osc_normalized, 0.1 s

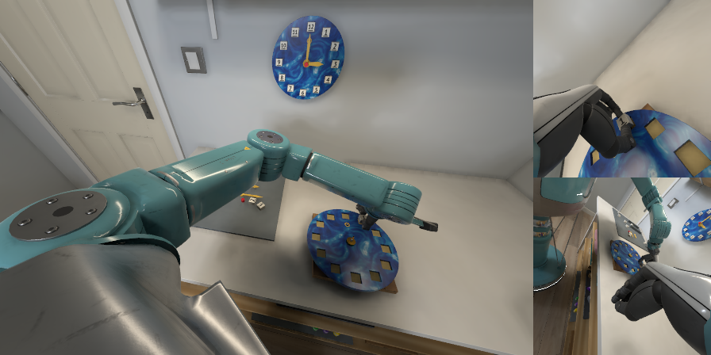R 502 -261 143, 0 0 -100, 0 100 0, 0, tips 11 43 121, 22 48 125, 3 51 126. L 596 102 40, 0 0 -100, -84 -55 0, 9, tips 18 -30 107, 18 -62 108, 7 -45 63. Base. Head 47 41. Camera 154 62 502, 52 55 -66, 73 -68 0

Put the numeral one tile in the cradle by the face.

[0.000, 0.000, 0.000, 0.000, 0.000, 0.000, 1.00, 0.000, 0.000, 0.000, 0.000, 0.000, 0.000, 0.000, 0.000, 0.000, 0.000, 0.000, -0.013, 0.000, 0.000, 0.000, 1.00, 0.000, 0.000, 0.000, 0.000, 0.000, 0.000, 0.000, 0.000, 0.000, 0.000, 0.000, 0.000, 0.000, 0.000]
